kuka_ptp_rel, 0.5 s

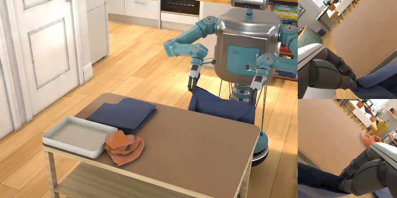R joints 78 37 -63 105 35 -83 59, 622 -163 893, 13 0 -99, 99 -1 13, 0, tips 14 40 125, 21 51 126, 4 51 125. L joints 83 37 -68 104 38 -81 61, 623 159 893, 12 0 -99, -99 0 -12, 0, tips 15 -44 125, 22 -58 126, 4 -54 126. Torso joints 202. Base. Camera 2410 393 1829, -80 -37 -47, -42 91 0

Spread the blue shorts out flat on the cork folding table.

R: PTP_REL {A1 -1.61, A2 -1.39, A3 -0.63, A4 -5.31, A5 0.22, A6 3.56, A7 -2.30}
L: PTP_REL {A1 -1.89, A2 -1.94, A3 -0.86, A4 -5.14, A5 -0.75, A6 3.05, A7 -1.53}
